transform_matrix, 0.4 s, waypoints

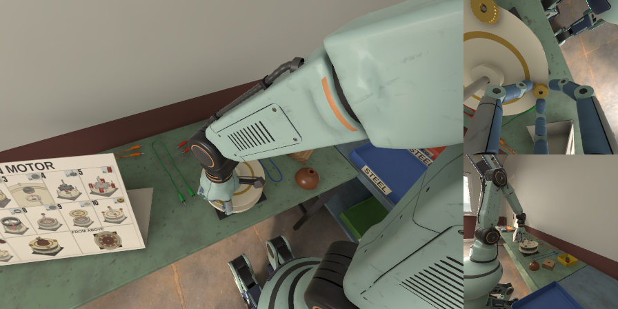R 251 114 105, 0 0 -100, -50 87 0, 33, tips 0 -24 147, 21 12 147, -21 12 147. Base. Head -25 55. Camera 46 179 623, 52 -24 -82, -42 -91 0
matrix: -0.868 -0.496 0.004 0.251 -0.496 0.868 0.004 0.114 -0.005 0.002 -1.000 0.105; gripper: 0.033; thumb: 0.000 -0.024 0.147; index: 0.021 0.012 0.147; middle: -0.021 0.012 0.147
base: 0.000 0.000 0.000
head: -0.437 0.959

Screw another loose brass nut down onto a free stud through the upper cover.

matrix: -0.094 -0.996 0.001 0.251 -0.996 0.094 0.002 0.114 -0.002 -0.001 -1.000 0.105; gripper: 0.032
head: -0.439 0.958
